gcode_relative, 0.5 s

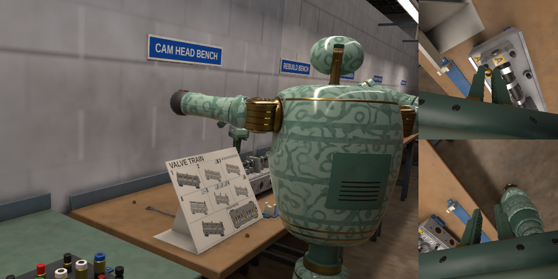R 434 -356 317, 0 0 -100, -90 -43 0, 22. L 419 218 219, 1 1 -100, 100 8 1, 12. Base. Camera -1094 595 534, 97 -17 -16, -16 -99 6

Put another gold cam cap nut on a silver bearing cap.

T2 G91 G1 X-0.2 Y-3.6 Z-5.1 A0.0 B0.3 C0.5 S0.0
